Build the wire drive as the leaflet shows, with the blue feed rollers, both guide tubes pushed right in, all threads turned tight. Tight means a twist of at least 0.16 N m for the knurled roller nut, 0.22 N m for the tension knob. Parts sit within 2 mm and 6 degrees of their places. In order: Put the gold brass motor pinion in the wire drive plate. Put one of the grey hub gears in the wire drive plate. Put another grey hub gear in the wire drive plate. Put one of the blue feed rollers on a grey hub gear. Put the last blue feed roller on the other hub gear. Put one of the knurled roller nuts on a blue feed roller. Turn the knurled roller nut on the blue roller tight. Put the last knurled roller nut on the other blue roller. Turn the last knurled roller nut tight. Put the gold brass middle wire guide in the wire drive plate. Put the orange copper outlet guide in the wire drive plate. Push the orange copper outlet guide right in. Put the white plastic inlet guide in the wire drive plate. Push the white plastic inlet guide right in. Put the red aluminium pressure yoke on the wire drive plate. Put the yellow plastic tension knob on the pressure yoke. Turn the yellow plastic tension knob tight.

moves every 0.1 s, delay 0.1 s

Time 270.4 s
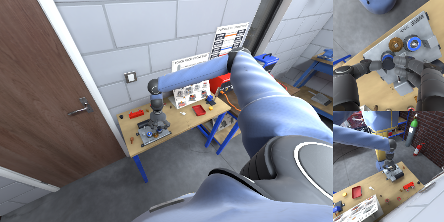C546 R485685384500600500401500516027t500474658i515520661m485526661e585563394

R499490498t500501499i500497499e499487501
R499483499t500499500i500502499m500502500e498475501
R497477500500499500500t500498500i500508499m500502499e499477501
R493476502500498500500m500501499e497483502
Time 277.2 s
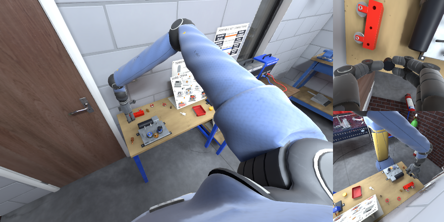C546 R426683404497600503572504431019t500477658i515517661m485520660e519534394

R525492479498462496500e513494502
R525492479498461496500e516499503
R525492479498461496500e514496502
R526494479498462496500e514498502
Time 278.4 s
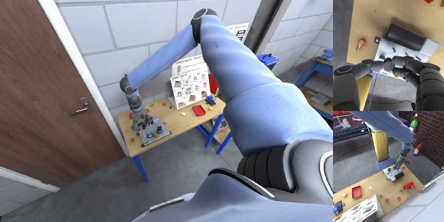C546 R459677380508600499564496577019t500477658i515517661m485520660e539529396

R519500485496472499500
R515504488497478499500
R509507492498486500500
R504509495499493500500
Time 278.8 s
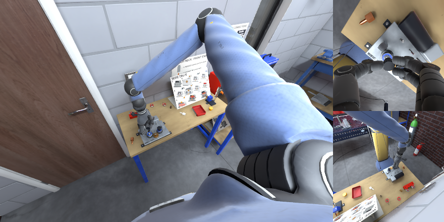C546 R466678375509600498530499595019t500477658i515517661m485520660e543528396

R501506497t500514494i500486492m500487494
R500501498t500510495i500489493m500490495
R500499498500500500500
hold
Rt500510496
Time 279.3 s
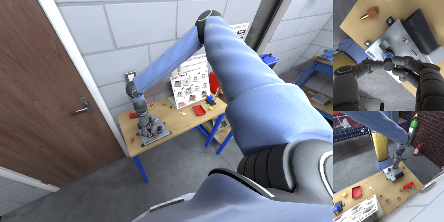C546 R467680374509600497526500596019t500477658i515517660m485520660e544530397

R500499499
R500501498
R500502498
R499503498
R499504499
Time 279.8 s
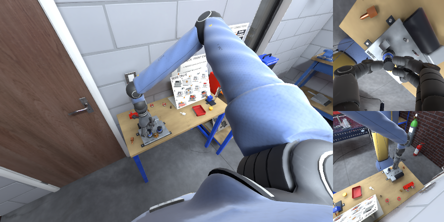C546 R467681374509600497526500596019t500477658i515517660m485520660e544530397

R500504499
R500503499
R500503499
R499503499
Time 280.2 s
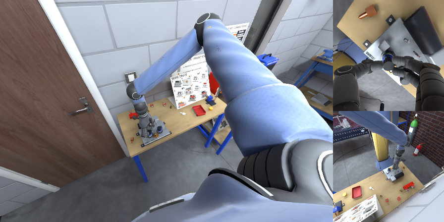C546 R467684374509600497527500596019t500477658i515517660m485520660e543532397

R499502499
hold
Rt500514493i500489494m500489495
Rt500515492i500487493m500488494
Rt500517491i500486492m500487493
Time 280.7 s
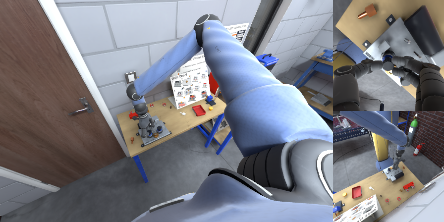C546 R467684374509600498526500596019t500476659i515517660m485519659e543533397

R499500499500502500500
R500500499500514500500i500486493
R500501500500529500500
R500501500499542500500e520516503
R501501500499550500500
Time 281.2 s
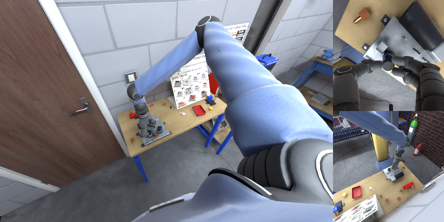C546 R467684375508600496552499585019t500477659i515517660m485520659e547536398

R501501500500553500500
R501501500500553500500e528520501
R501501499500553501500
R501501499500553501500
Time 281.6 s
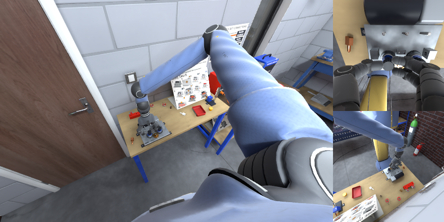C546 R468685375503600491597499525019t500477659i515517660m485520659e558544399

R501501499499552501500e526518498
R501501498499551501500
R500501498500550500500
R500501498500549500500e520517498
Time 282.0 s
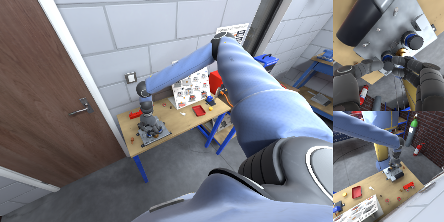C546 R468685375496600491592500460019t500477659i515517660m485520659e565549398

R500501498500548501500
R500501498501548501500
R500501498501547501500e511511498
R499501498501546500500
